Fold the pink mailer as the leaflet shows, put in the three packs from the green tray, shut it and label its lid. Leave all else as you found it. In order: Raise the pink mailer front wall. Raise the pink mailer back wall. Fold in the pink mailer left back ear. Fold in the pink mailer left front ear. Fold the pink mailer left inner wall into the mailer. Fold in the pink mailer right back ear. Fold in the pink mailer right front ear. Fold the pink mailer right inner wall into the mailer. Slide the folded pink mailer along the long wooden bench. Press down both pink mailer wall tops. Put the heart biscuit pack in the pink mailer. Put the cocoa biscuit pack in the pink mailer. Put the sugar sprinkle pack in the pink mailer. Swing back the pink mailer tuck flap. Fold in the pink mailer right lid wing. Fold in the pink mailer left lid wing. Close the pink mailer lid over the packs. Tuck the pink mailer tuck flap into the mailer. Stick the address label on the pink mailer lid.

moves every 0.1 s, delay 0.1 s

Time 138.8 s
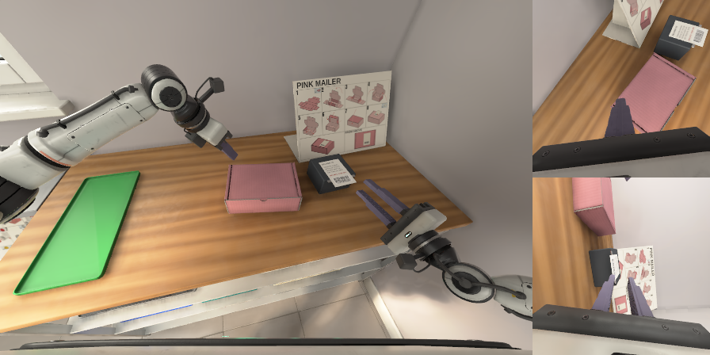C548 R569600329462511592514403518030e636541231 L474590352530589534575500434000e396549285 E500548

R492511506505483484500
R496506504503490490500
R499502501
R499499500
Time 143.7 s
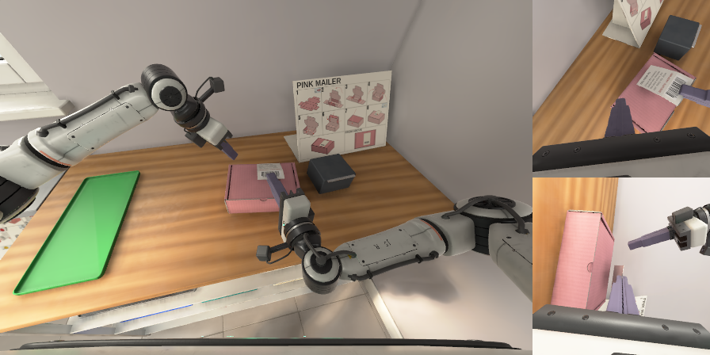C548 R502591332470514594500401514000e595567281 L474590352530589534575500434000e396549285 E500548

R497509499500502500500 L504494500
R497511499500502500500 L510494500
R499511499 L517498499500501500500
R500510499 L533506498501501501500
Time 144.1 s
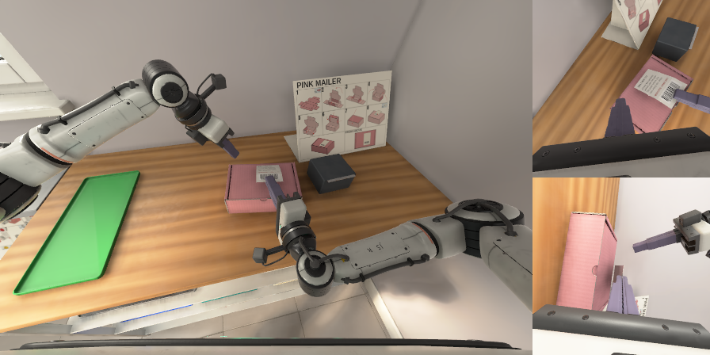C548 R501595332472514595500401514000e592571281 L477588352530589534574500433000e399548288 E500548

R500509499 L547513496502500501500
R500509498 L551510495502498501500
R500510498e497502500 L544504495501497500500
R500510497 L528502497500497499500
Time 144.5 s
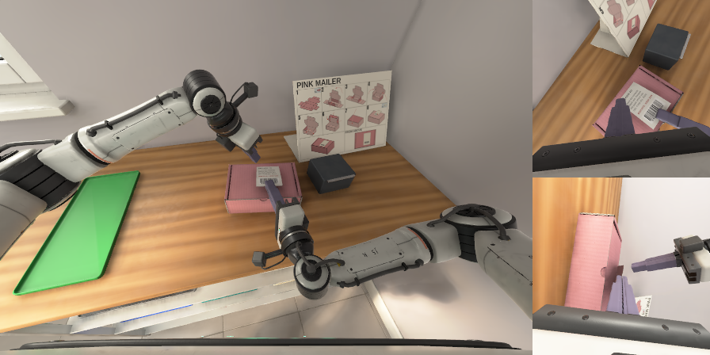C548 R501599331472514595500401514000e591573280 L497592350529589536575502434000e414550294 E500548

R500508498 L513505499
R500505499 L505512499499499499500
L503519499e499506498
R500500500 L502524500
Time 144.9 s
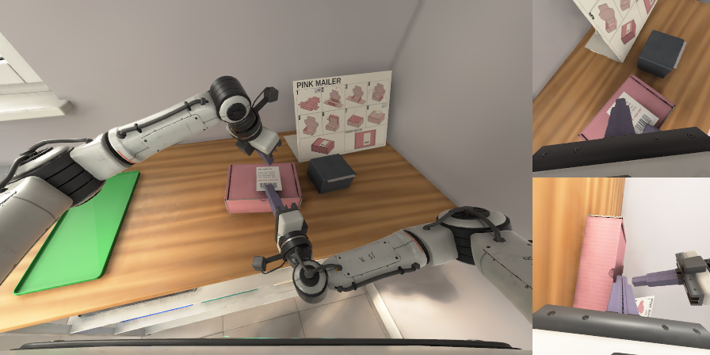C548 R501602330472514595500401514000e591573280 L503596350529589535577501436000e417552294 E500548

R500500500500500500510 L500525500
R500498500500500500509 L500516499
R500496500
L500503500499500500500
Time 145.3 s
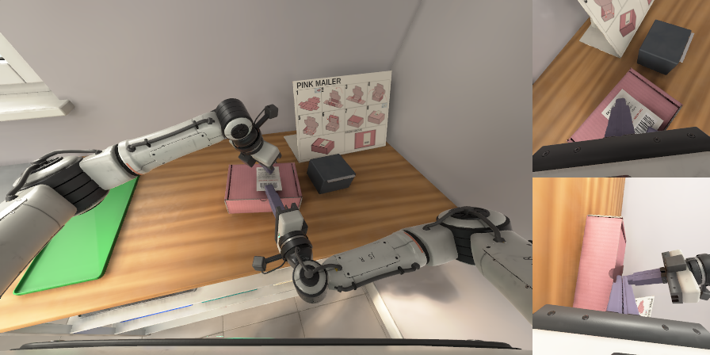C548 R501601330472514595500401514000e591573280 L503603350529589536577501436000e416555293 E500548

hold
hold
R500500499
R501499491
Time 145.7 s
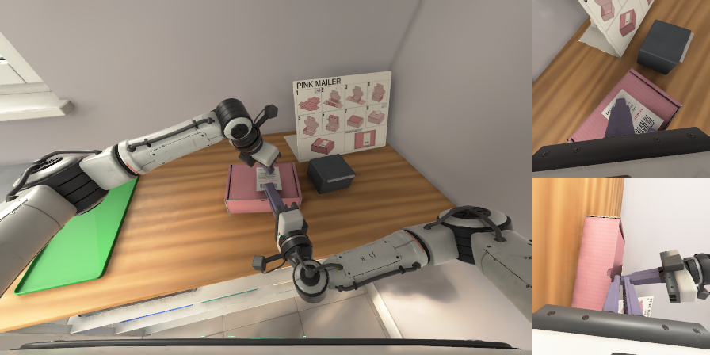C548 R501601330472514595500401514009e591573280 L503603350529589535577500436000e417555294 E500548

R501498482
R501498478
R500498479
R500498488
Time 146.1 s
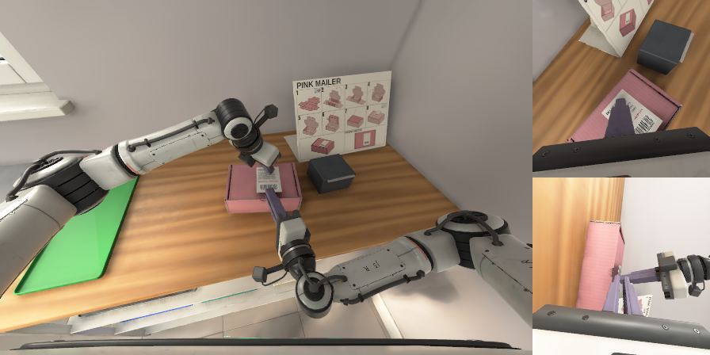C548 R501600321472514595500401514009e591576278 L503603350529589535577500436000e417555294 E500548

Re497500502
hold
hold
R515498499 L500498500
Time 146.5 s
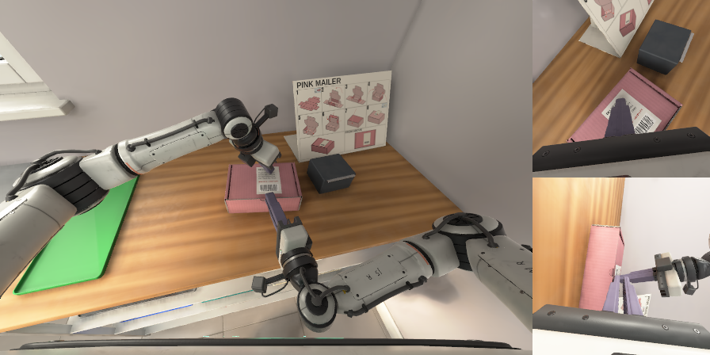C548 R501599320472514595500401514009e590576278 L503603350529589535577500436000e417555294 E500548

R530497498 L500493499
R535496498e534483488 L501492498
R535495498501500500540e533481487 L500495495
R534496499500500500540e533480484 L500499487
